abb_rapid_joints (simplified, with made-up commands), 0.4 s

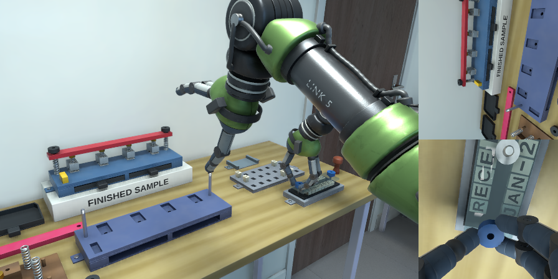R joints -7 8 78 8 -47 167, 573 -147 53, 0 0 -100, -96 -29 0, 11, tips 0 -15 144, 12 15 145, -12 13 146. L joints 0 -9 130 0 -105 0, 519 221 290, 83 0 -55, -55 0 -83, 126, tips 0 75 145, 12 -74 147, -12 -74 147. Torso joints 842. Base. Camera 42 534 471, 77 -54 -34, -57 -82 2
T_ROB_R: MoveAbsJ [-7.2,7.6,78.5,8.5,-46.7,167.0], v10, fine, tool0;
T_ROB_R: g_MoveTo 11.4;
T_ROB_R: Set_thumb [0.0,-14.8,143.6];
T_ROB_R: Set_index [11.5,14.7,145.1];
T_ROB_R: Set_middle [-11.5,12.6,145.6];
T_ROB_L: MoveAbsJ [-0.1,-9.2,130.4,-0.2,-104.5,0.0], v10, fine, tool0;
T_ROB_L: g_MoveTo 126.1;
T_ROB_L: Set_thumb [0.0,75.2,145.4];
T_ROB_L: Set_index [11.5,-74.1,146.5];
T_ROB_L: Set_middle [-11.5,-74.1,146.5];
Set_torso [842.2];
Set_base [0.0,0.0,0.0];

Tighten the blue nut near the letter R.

T_ROB_R: MoveAbsJ [-7.2,7.5,79.2,8.8,-47.4,166.4], v10, fine, tool0;
T_ROB_R: g_MoveTo 11.0;
T_ROB_R: Set_thumb [0.0,-16.1,143.7];
T_ROB_R: Set_index [11.5,15.7,145.1];
T_ROB_R: Set_middle [-11.5,13.7,145.6];
Set_base [-0.1,0.0,0.0];
